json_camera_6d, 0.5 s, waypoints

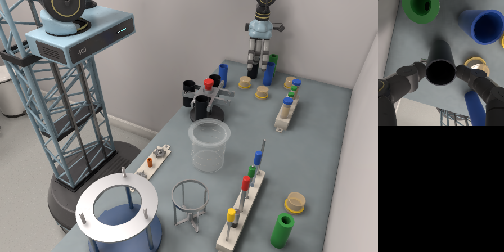R 306 -318 1355, -1 76 64, -13 64 -76, 41, tips 0 -33 176, 30 111 167, 0 31 178, -30 112 167. Base. Camera 746, 0 -76 -65
{"arm": {"position": [0.306, -0.318, 1.355], "rotation": [0.992, 0.090, -0.093, -0.129, 0.638, -0.759], "gripper": 0.041, "thumb": [0.000, -0.033, 0.176], "index": [0.030, 0.111, 0.167], "middle": [0.000, 0.031, 0.178], "ring": [-0.030, 0.112, 0.167]}, "base": [0.000, 0.000, 0.000]}

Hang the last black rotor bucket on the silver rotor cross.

{"arm": {"position": [0.280, -0.332, 1.273], "rotation": [0.990, 0.095, -0.100, -0.138, 0.638, -0.758], "gripper": 0.027, "thumb": [0.000, -0.024, 0.173], "index": [0.030, 0.096, 0.176], "middle": [0.000, 0.017, 0.174], "ring": [-0.030, 0.100, 0.174]}, "base": [0.000, 0.000, 0.000]}
